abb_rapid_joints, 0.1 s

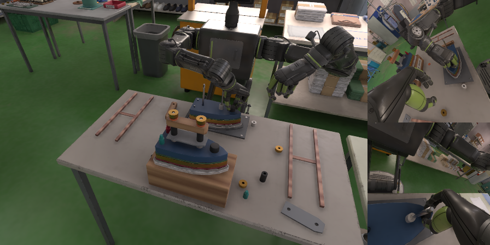R joints 99 -2 -88 59 133 -89 -78, 420 112 99, 0 0 -100, -78 63 -1, 19, tips 14 28 124, 24 62 125, 6 62 125, -10 43 56, -22 41 51. L joints 103 56 -69 83 117 -93 -30, 471 270 221, -5 -2 -100, -40 92 1, 29, tips 15 -24 125, 24 -69 126, 6 -69 126, -10 -40 66, -21 -39 60. Torso joints 234. Base. Camera 1228 191 667, -72 -26 -64, -34 94 0
T_ROB_R: MoveAbsJ [99.0,-1.7,-87.9,59.4,132.9,-88.6,-78.0], vmax, fine, tool0;
T_ROB_R: g_MoveTo 18.6;
T_ROB_R: Set_thumb [14.3,28.5,124.0];
T_ROB_R: Set_index [23.8,62.1,124.8];
T_ROB_R: Set_middle [6.0,62.0,124.9];
T_ROB_R: Set_ring [-9.9,43.1,55.8];
T_ROB_R: Set_little [-21.7,41.4,50.8];
T_ROB_L: MoveAbsJ [102.9,56.5,-69.2,82.7,117.2,-92.7,-29.6], vmax, fine, tool0;
T_ROB_L: g_MoveTo 29.3;
T_ROB_L: Set_thumb [15.3,-24.4,124.6];
T_ROB_L: Set_index [23.8,-68.7,125.7];
T_ROB_L: Set_middle [6.4,-68.8,125.9];
T_ROB_L: Set_ring [-9.9,-40.2,65.9];
T_ROB_L: Set_little [-21.4,-38.9,59.7];
Set_torso [233.7];
Set_base [0.0,0.0,0.0];

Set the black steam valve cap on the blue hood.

T_ROB_R: MoveAbsJ [98.8,-1.7,-88.0,59.3,132.7,-88.6,-78.2], vmax, fine, tool0;
T_ROB_R: g_MoveTo 4.0;
T_ROB_R: Set_thumb [16.3,48.9,117.2];
T_ROB_R: Set_index [21.9,50.8,120.6];
T_ROB_R: Set_middle [5.7,53.0,120.9];
T_ROB_R: Set_ring [-10.0,43.4,55.6];
T_ROB_R: Set_little [-21.1,41.0,51.2];
T_ROB_L: g_MoveTo 29.5;
T_ROB_L: Set_thumb [15.2,-24.6,124.6];
T_ROB_L: Set_index [23.8,-69.1,125.9];
T_ROB_L: Set_middle [5.9,-69.5,126.0];
T_ROB_L: Set_ring [-9.9,-40.3,65.3];
T_ROB_L: Set_little [-20.9,-39.0,59.5];
